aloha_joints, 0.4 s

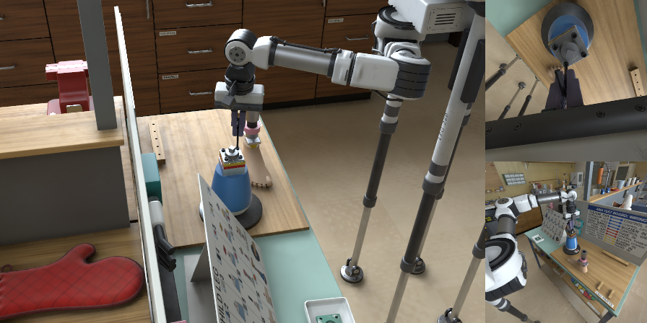R joints -71 108 85 98 -108 -92 -101, 719 169 1062, 1 -1 -100, 96 -29 1, 4. Torso joints 666. Base. Camera 988 1281 1865, -19 -76 -62, -97 23 3
[-1.236, 1.878, 1.480, 1.708, -1.890, -1.604, -1.768, 0.04, 0.666, 0.000, 0.000, 0.000]

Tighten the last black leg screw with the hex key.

[-1.232, 1.824, 1.447, 1.714, -1.845, -1.642, -1.308, 0.00, 0.667, 0.000, 0.000, 0.000]
